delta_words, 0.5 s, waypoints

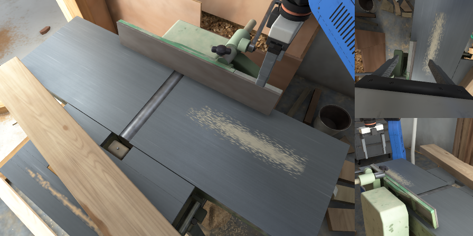R 223 504 430, -4 100 -5, -57 -6 -82, 104. Camera 1486, -5 87 49, 100 6 0

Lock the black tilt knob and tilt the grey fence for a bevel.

R right 8 up 20 near 20 tipaway 2 tipright 2 open 24
